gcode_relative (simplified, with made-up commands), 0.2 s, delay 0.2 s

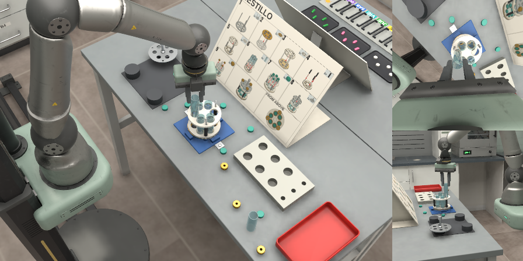R 424 -89 1008, 0 0 -100, 87 -49 0, 25. Base. Camera -67 -767 2004, 35 47 -81, 81 -59 0

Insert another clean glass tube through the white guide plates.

G91 G1 X-0.1 Y-0.2 Z-0.6 A0.0 B0.0 C0.0 S18.6
